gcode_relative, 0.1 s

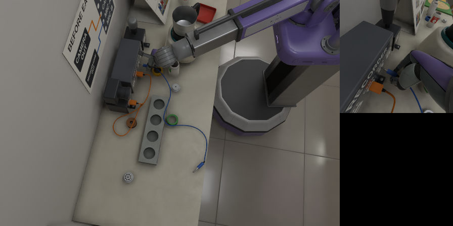R 712 175 49, 42 18 -89, -18 -94 -28, 0, tips 15 35 122, 16 61 122, 7 36 86, -8 31 78, -18 32 70. Base. Camera 639 785 1169, -2 -32 -95, -100 1 2

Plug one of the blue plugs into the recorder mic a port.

M100 (thumb) 1.0 11.6 -2.8
M100 (index) 2.1 -11.9 -2.0
M100 (middle) 0.0 -1.1 -2.2
M100 (ring) 0.1 -1.0 -2.1
M100 (little) 0.5 0.5 -1.0
